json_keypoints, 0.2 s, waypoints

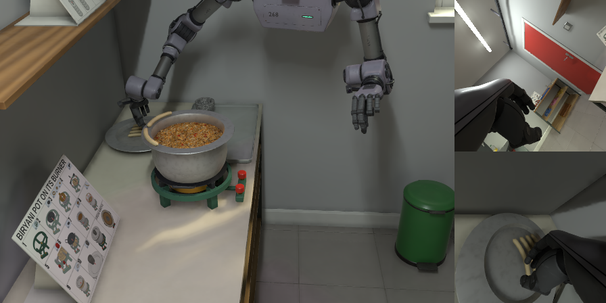R 161 -617 95, -3 22 -98, -70 -70 -14, 21, tips 15 29 125, 22 65 126, 5 65 125, -11 40 66, -27 38 59. L 497 322 400, 64 17 -75, -76 20 -61, 34, tips 15 -23 124, 23 -71 126, 5 -72 126, -11 -40 66, -27 -38 59. Base. Camera 1876 469 1122, -80 -33 -51, -36 93 -4
{"right": {"points": [164.1, -642.9, 212.0, 175.4, -602.6, 97.7, 146.4, -631.2, 92.1], "thumb": [14.9, 28.9, 124.9], "index": [22.1, 65.0, 125.8], "middle": [5.0, 65.2, 125.3], "ring": [-11.3, 40.1, 65.8], "little": [-27.1, 37.6, 59.4]}, "left": {"points": [419.6, 301.8, 490.2, 476.2, 327.1, 384.0, 517.2, 316.4, 416.9], "thumb": [15.3, -22.6, 124.4], "index": [22.6, -71.0, 125.7], "middle": [5.0, -71.5, 125.7], "ring": [-11.3, -40.5, 65.6], "little": [-27.1, -37.7, 59.1]}, "base": [0.0, 0.0, 0.000]}

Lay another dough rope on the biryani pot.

{"right": {"points": [115.9, -636.4, 185.5, 135.9, -624.2, 66.0, 97.3, -639.1, 65.2], "thumb": [14.8, 29.0, 124.9], "index": [22.2, 64.9, 125.8], "middle": [5.0, 65.1, 125.4], "ring": [-11.4, 39.9, 65.7], "little": [-27.3, 37.5, 58.2]}, "left": {"points": [419.8, 301.7, 490.5, 476.4, 327.0, 384.2, 517.7, 316.3, 417.4], "thumb": [15.2, -22.7, 124.4], "index": [23.2, -72.5, 125.2], "middle": [5.0, -71.4, 125.7], "ring": [-11.4, -40.5, 65.7], "little": [-27.2, -37.9, 58.7]}, "base": [0.1, -0.3, 0.000]}
